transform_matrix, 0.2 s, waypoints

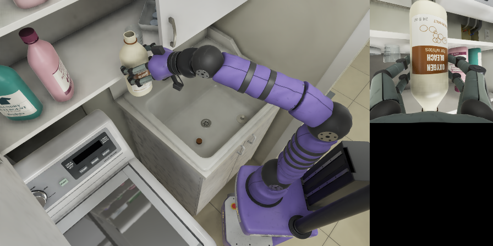R 560 -188 822, 81 -38 -45, 42 91 1, 68, tips 19 -46 146, 18 38 146, -18 36 146, -18 -45 146. Camera 397 338 1353, 2 -53 -85, -100 -4 0
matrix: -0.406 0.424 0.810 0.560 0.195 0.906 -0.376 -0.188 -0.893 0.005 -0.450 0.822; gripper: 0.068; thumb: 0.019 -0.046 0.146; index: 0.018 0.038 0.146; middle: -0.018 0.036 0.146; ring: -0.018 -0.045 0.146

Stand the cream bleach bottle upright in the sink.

matrix: -0.407 0.455 0.792 0.540 0.208 0.890 -0.405 -0.205 -0.890 0.000 -0.457 0.777; gripper: 0.053; thumb: 0.018 -0.025 0.144; index: 0.018 0.008 0.138; middle: -0.018 0.007 0.138; ring: -0.018 -0.015 0.142
